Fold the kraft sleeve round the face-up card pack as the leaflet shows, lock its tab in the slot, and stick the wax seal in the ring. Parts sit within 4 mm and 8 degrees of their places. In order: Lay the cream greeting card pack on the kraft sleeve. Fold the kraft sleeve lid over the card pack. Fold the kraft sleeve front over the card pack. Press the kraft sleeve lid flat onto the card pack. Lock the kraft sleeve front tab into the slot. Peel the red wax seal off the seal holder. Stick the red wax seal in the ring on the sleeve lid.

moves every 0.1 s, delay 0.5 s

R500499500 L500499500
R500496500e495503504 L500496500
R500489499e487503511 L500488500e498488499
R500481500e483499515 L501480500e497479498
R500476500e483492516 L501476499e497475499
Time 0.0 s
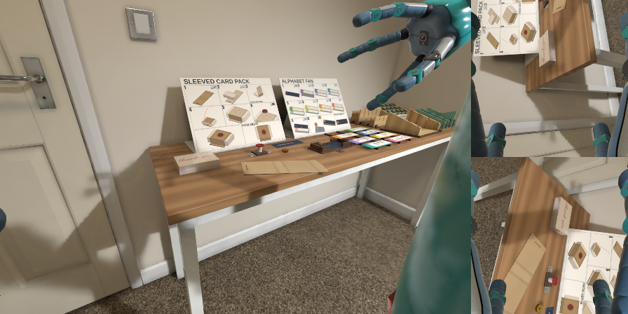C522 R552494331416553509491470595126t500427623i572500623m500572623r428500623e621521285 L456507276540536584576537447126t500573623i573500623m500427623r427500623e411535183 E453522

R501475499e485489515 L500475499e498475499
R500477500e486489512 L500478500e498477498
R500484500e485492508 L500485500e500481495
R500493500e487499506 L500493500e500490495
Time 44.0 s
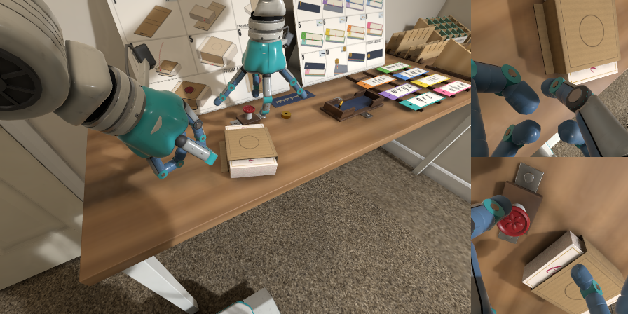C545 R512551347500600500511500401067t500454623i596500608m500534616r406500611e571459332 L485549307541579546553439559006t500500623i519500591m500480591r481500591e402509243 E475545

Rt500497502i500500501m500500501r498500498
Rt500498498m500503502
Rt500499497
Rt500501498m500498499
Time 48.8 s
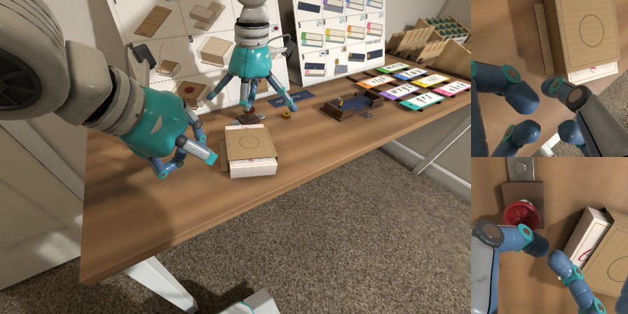C545 R506553346500600500470500405010t500487611i596500608m500511611r405500610e565460332 L485549307541579546553439559006t500500623i519500591m500480591r481500591e402509243 E475545

R501500504500492500500
R501500504500492500500
R500499504500491500500
R500499504500491500500
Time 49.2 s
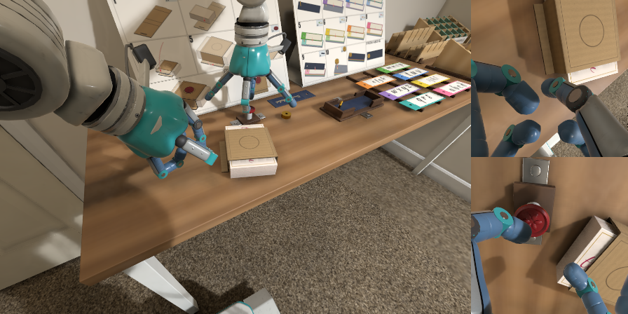C545 R506554348500600500482500402041t500472611i596500608m500527611r404500609e565461332 L485549307541579546553439559006t500500623i519500591m500480591r481500591e402509243 E475545

R500500504500492500500
R500502504500492500500
R501504503500492500500
R501507502500495500500
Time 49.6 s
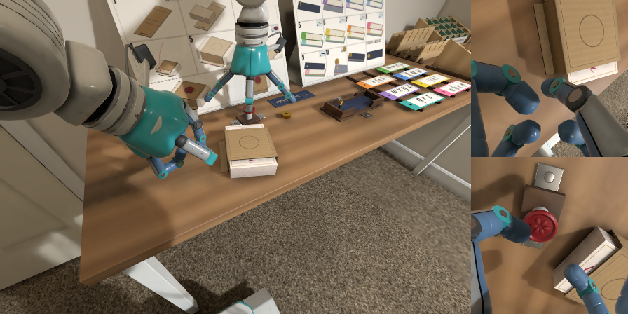C545 R507554350500600500495500400042t500472611i596500608m500527611r404500608e565462332 L485549307541579546553439559006t500500623i519500591m500480591r481500591e402509243 E475545

R500510500
R500510499
R501508500e495504500
R501505500
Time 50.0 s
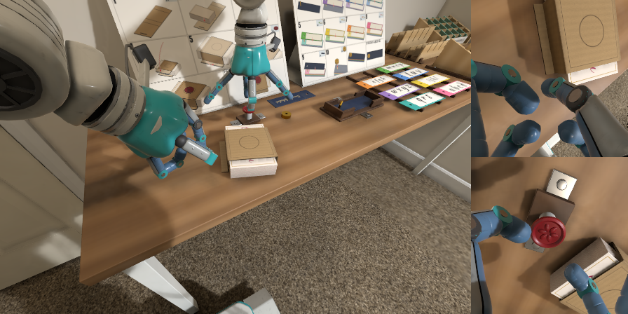C545 R507555352500600500508500400042t500472611i596500608m500527611r404500608e565463332 L485549307541579546553439559006t500500623i519500591m500480591r481500591e402509243 E475545

R500501499
hold
Rt500503500m500498500
Rt500506500m500495500
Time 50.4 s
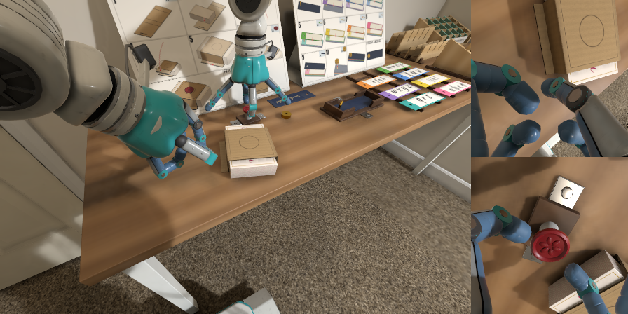C545 R507560353500600500511500401042t500472611i596500608m500527611r404500608e564467332 L485549307541579546553439559006t500500623i519500591m500480591r481500591e402509243 E475545

Rt500506500m500495500
Rm500495500
Rt500503500m500495500
Rt500503500m500495500
Rt500499499m500499499
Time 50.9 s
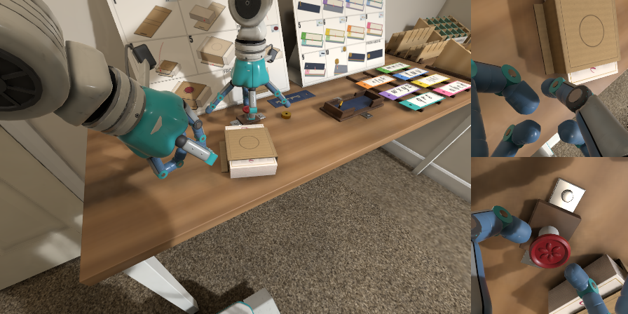C545 R507561353500600500511500401041t500473611i596500608m500527611r404500608e563467332 L485549307541579546553439559006t500500623i519500591m500480591r481500591e402509243 E475545

Rt500500498i498500502m500496497r502500502
Rt500502498i495500504m500494496r505500504
Rm500495497
Rt500504499i495500504r505500504
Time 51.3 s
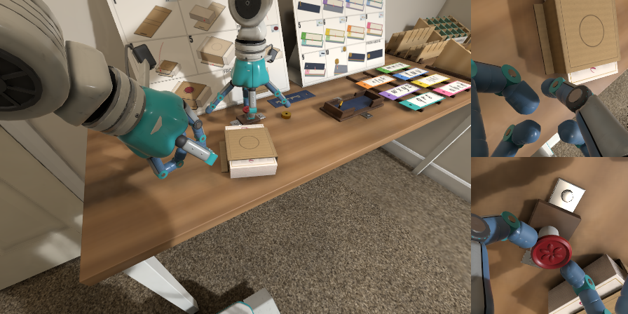C545 R507561353500600500511500401030t500479611i596500608m500522612r404500608e563467332 L485549307541579546553439559006t500500623i519500591m500480591r481500591e402509243 E475545

Ri495500504m500496499r505500504
Ri495500504r505500504
Ri494500504r506500504
R500493499i495500504m500494498r506500504
R500485499
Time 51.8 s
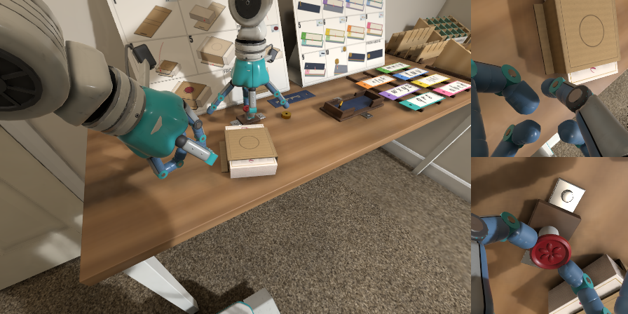C545 R507561353500600500511500401028t500478611i592500612m500520610r407500612e563467332 L485549307541579546553439559006t500500623i519500591m500480591r481500591e402509243 E475545

R500482494500510500500i497500502r504500503
R500484486500524500500i501500499
R500488480501534500500e503487500
R500493477501539500500i501500499r499500499e501488500
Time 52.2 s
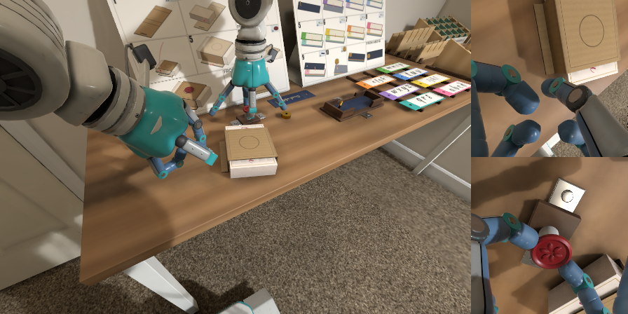C545 R507561353500600500511500401028t500479611i587500616m500520611r413500616e563467332 L485549307541579546553439559006t500500623i519500591m500480591r481500591e402509243 E475545

R499496476500541500500i498500501r497500498e499490500
R500498476500542500500
R500497476501542500500i497500502r500500499
R500498475501542500500
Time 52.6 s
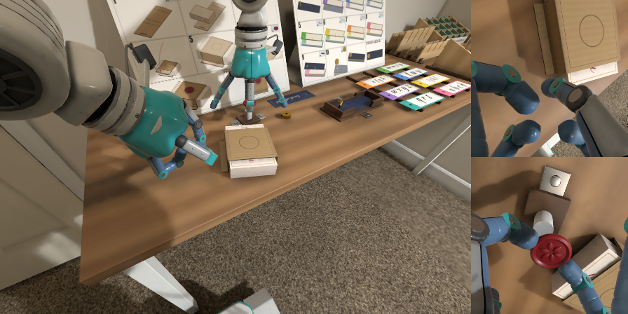C545 R507555350500600500494500400027t500479611i583500618m500520611r417500619e565463332 L485549307541579546553439559006t500500623i519500591m500480591r481500591e402509243 E475545

R499498476500542501500
R499498476500542501500r504500502e498496500
R500498476500541500500e495495499
R500499477500540500500
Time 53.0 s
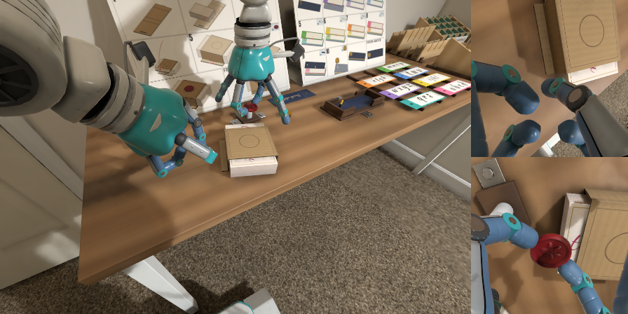C545 R506553340500600499438500421027t500479611i584500618m500520611r416500618e565458331 L485548307541579546553439559006t500500623i519500591m500480591r481500591e402509244 E475545

R500505481500532500500
R499509489501521500500
R500510493500511500500
R500504497
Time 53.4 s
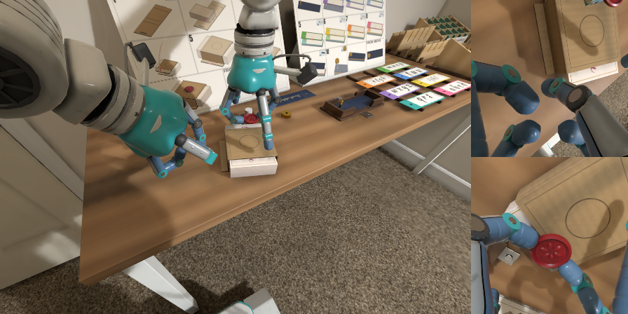C545 R506553329499600499404499473027t500479611i582500619m500520611r418500618e565457331 L484550307541579546553439559006t500500623i519500591m500480591r481500591e402509243 E475545

hold
R501499499500500500500
hold
hold
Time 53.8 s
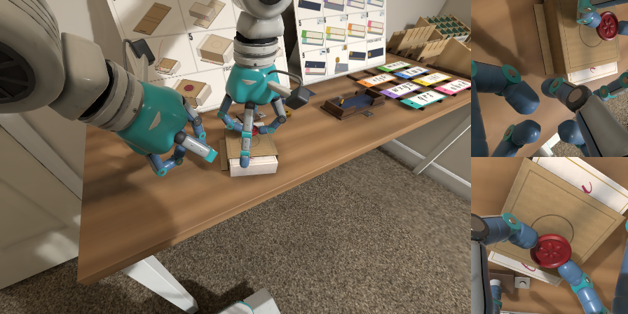C545 R506554322499600500402499519027t500479611i582500619m500520611r421500620e563457331 L485548307541579546553439559006t500500623i519500591m500480591r481500591e402508244 E475545

R500500501
R499503503500501500500
R499505502
R500504501
R500502500
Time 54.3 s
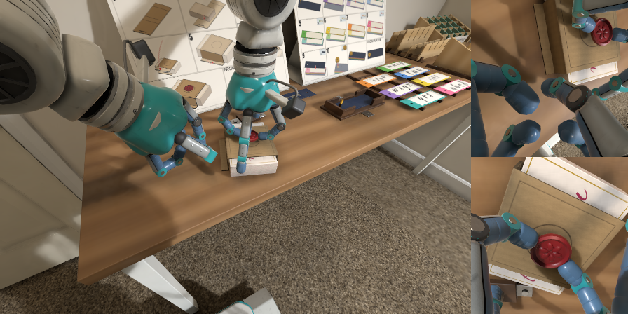C545 R506556321499600500403499523027t500479611i582500619m500520611r421500620e562458332 L485548307541579546553439559006t500500623i519500591m500480591r481500591e402509244 E475545

R500502500m500495497
Rt500501499m500498499
Rt500499500m500500501
Rt500498500m500502501
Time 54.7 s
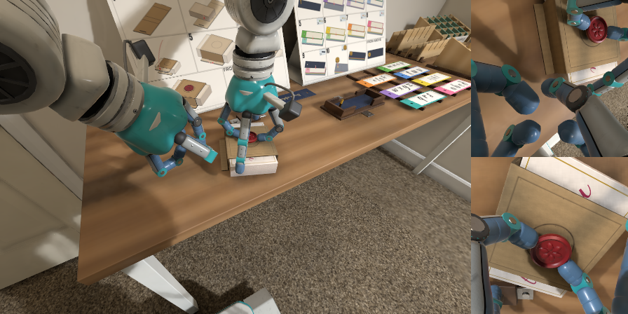C545 R506557322499600499403499524027t500479611i582500619m500520611r421500620e562459332 L485548307541579546553439559006t500500623i519500591m500480591r481500591e402509244 E475545

Rt500497500m500504501
Rt500496500m500505500
Rt500495501i505500497m500508501r494500496
Rt500495501i509500494m500508501r490500494
Ri509500494m500507501r489500493
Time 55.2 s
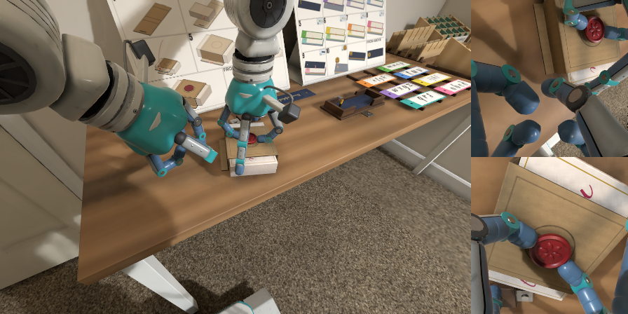C545 R505558322499600499403499523029t500477611i582500619m500519611r421500620e562460332 L485548307541579546553439559006t500500623i519500591m500480591r481500591e402509244 E475545

Rt500496501i507500494m500506501r491500494
Rt500495501i508500493r491500493
Rt500497501m500500501
Rt500500501i504500497m500495499r498500499
Rt500502500i499500500m500494498r503500503
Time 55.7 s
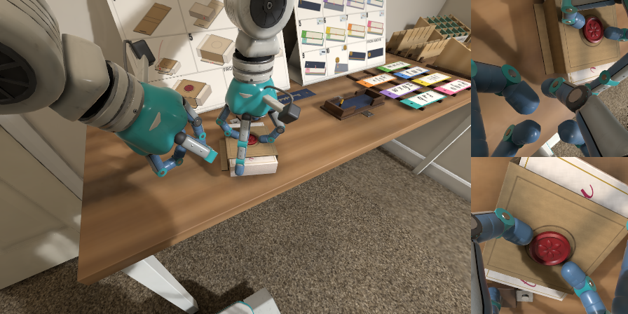C545 R505558322499600499403499523037t500474611i585500617m500524610r417500618e562460332 L485548307541579546553439559006t500500623i519500591m500480591r481500591e402509244 E475545

Ri497500502m500494498r505500504
Rt500503499i496500503m500496499r505500504
R501491499500501500500t500502500i499500500m500504502r502500501
R504479499t500502501i506500495r494500495
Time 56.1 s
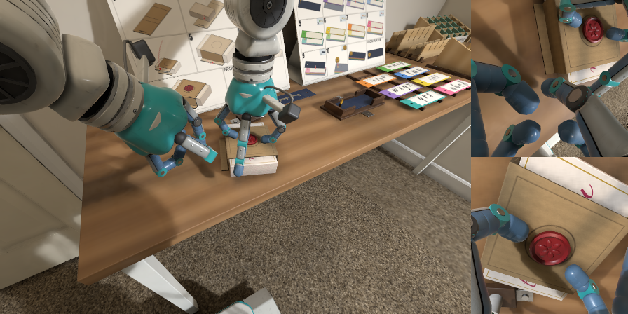C545 R505558322499600499403499523044t500470611i592500612m500528610r406500610e562460332 L485548307541579546553439559006t500500623i519500591m500480591r481500591e402509244 E475545

R519473504r494500495
R540475510m500502501
R553477513e552476491 L512501506
R556479514 L527503516
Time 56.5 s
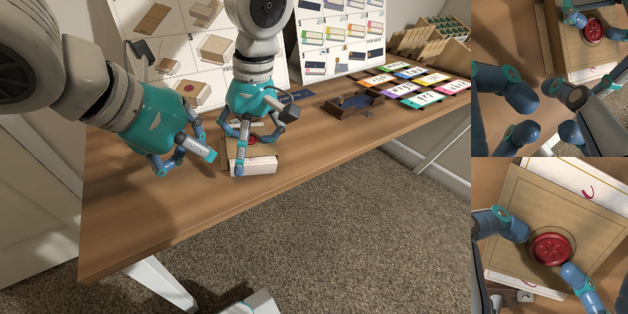C545 R506558322499600499403500523037t500472610i590500613m500522609r409500613e562460332 L485548307541579546553439559006t500500623i519500591m500480591r481500591e402509244 E475545

R549482513 L536505523
R540486510 L539506525
R525491505 L533508521
L523509515
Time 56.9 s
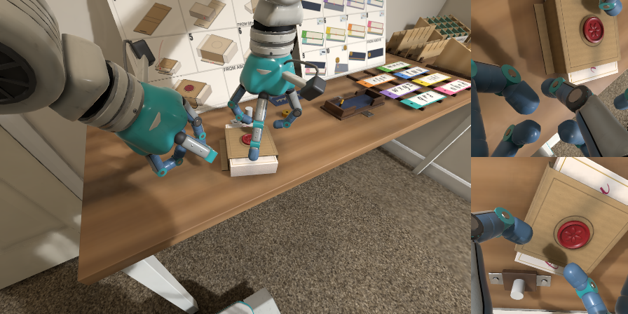C545 R514549325499600500403499524039t500474611i595500609m500526611r405500609e573453331 L485548307541579546553439559006t500500623i519500591m500480591r481500591e402509244 E475545

R501498500 L512507509
L505502503
hold
L500498499
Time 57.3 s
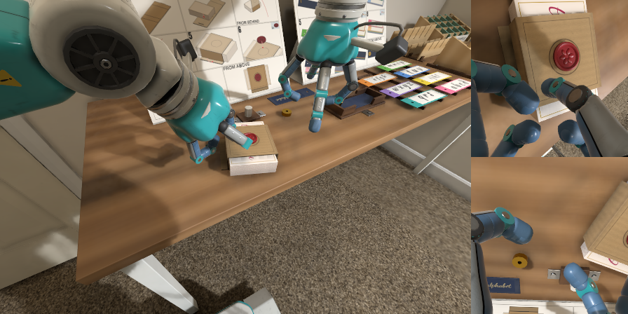C545 R535541330499600500403499524039t500474611i596500609m500527611r404500609e594445324 L498550316541579545553439559006t500500623i519500591m500480591r481500591e416509252 E475545

hold
hold
L500500499
L500503500
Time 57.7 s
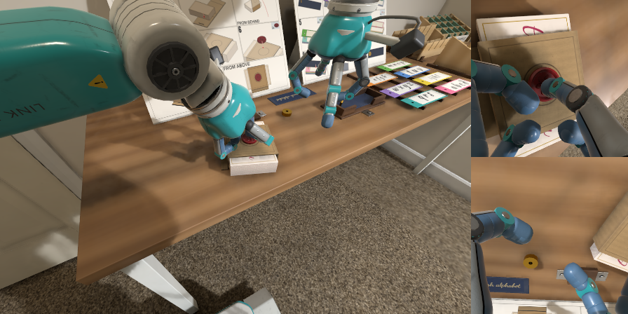C545 R538540331499600500403499524039t500474611i596500609m500527611r404500609e596444323 L505553321541579546553439559006t500500623i519500591m500480591r481500591e425509255 E475545

L499506500
L500506499
L500505499
hold
hold
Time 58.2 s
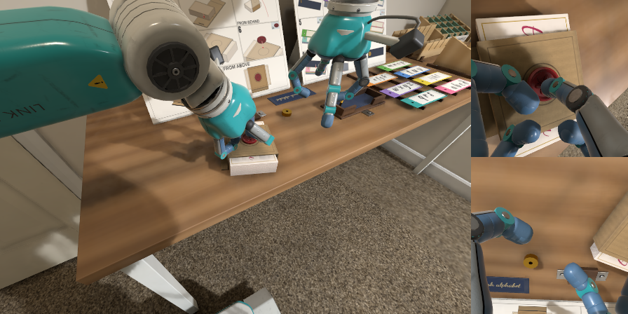C545 R538540331499600500403499524039t500474611i596500609m500527611r404500609e596444323 L505553321541579546553439559006t500500623i519500591m500480591r481500591e424509254 E475545

L500504499
L500503499
hold
Lt500499500
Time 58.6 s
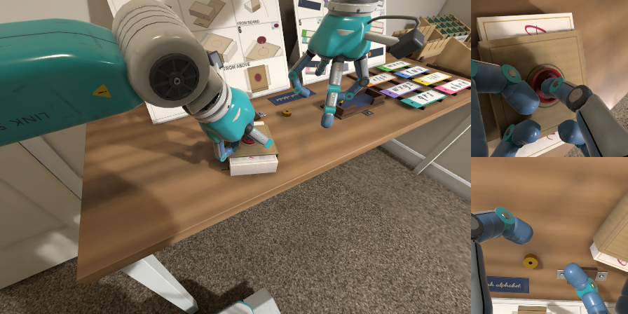C545 R538540331499600500403499524039t500474611i596500609m500527611r404500609e596444324 L505555321541579546553438558006t500500623i519500591m500480591r481500591e425510254 E475545

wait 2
L500492499
L497480496t500499500
L484473484502500498500
L469475469503500496500
L460478462504500496500
L459480462505500496500t500501500
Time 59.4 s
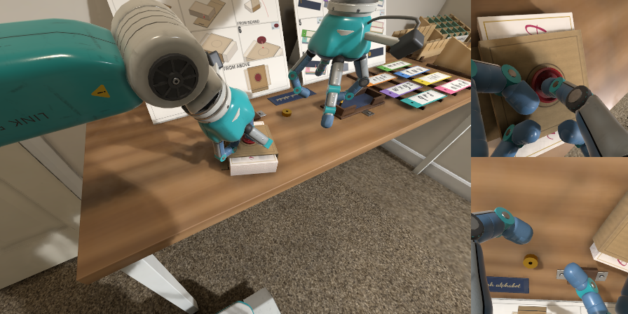C545 R538540331499600500403499524039t500474611i596500609m500527611r404500609e596444324 L504555321541579546553438559007t500500623i519500591m500480591r481500591e424510254 E475545

L466484467504500496500
L475488474502501497500
L487493486
L496497496
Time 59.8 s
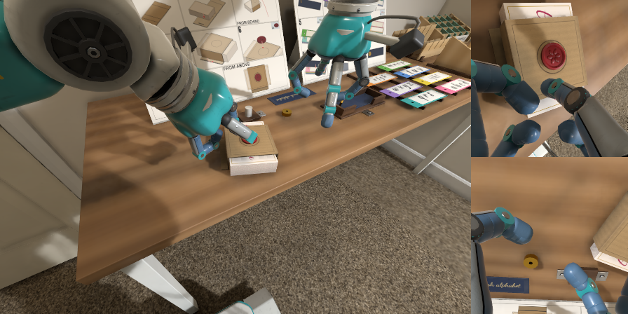C545 R538540331499600500403499524039t500474611i596500609m500527611r404500609e596444324 L495545312544576548551435557005t500499623i519500591m500480591r481500591e414509250 E475545

L500499500500500500500
hold
hold
hold
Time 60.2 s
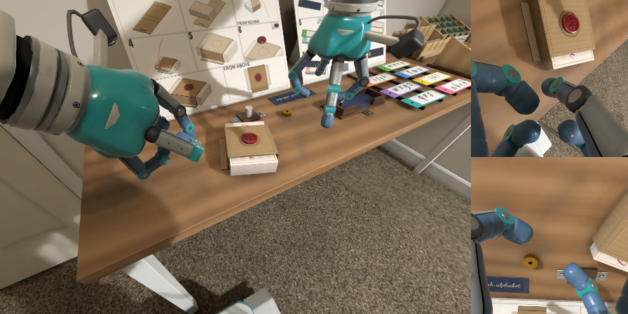C545 R538540331499600500403499524039t500474611i596500609m500527611r404500609e596444324 L482539300547571552548430553006t500500623i519500591m500480591r481500591e396510237 E475545

hold
hold
hold
hold
